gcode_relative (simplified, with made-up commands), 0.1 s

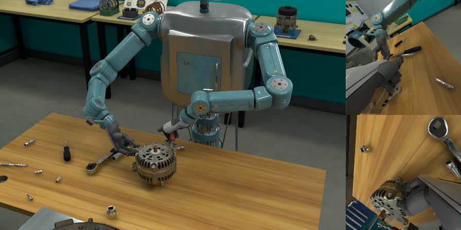R 564 -92 131, 13 99 1, 0 1 -100, 4, tips 17 38 122, 20 67 125, 4 48 118. L 442 10 97, -16 0 -99, -42 90 7, 0, tips 54 -100 78, 24 -43 57, 5 -40 54. Base. Camera 1671 512 958, -81 -33 -48, -38 93 -1

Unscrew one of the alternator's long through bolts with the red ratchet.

T1 G91 G1 X0.0 Y0.0 Z0.0 A0.0 B0.0 C0.0 S0.4
T2 G91 G1 X-4.1 Y15.1 Z-0.2 A-0.1 B-0.1 C-7.2 S0.0
